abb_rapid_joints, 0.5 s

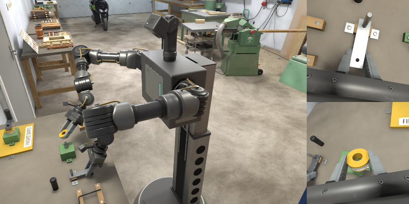R joints 96 32 -115 120 -32 -47 -42, 584 -105 107, 70 35 -63, 38 -92 -9, 45. L joints 97 9 -122 117 -68 -36 17, 514 110 18, 50 0 -86, 0 -100 0, 28. Torso joints 763. Base. Camera 524 908 807, -34 -80 -50, -92 40 0
T_ROB_R: MoveAbsJ [96.0,32.0,-115.5,120.2,-32.0,-47.5,-42.1], vmax, fine, tool0;
T_ROB_R: g_MoveTo 45.2;
T_ROB_L: MoveAbsJ [96.8,9.0,-122.2,116.6,-67.5,-36.5,17.1], vmax, fine, tool0;
T_ROB_L: g_MoveTo 27.8;
Set_torso [763.3];
Set_base [0.0,0.0,0.0];

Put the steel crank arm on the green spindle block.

T_ROB_R: MoveAbsJ [77.2,33.7,-114.4,119.6,22.0,-56.6,-102.7], vmax, fine, tool0;
T_ROB_R: g_MoveTo 35.6;
T_ROB_L: MoveAbsJ [96.6,9.0,-122.2,116.5,-67.6,-36.6,16.9], vmax, fine, tool0;
T_ROB_L: g_MoveTo 0.0;
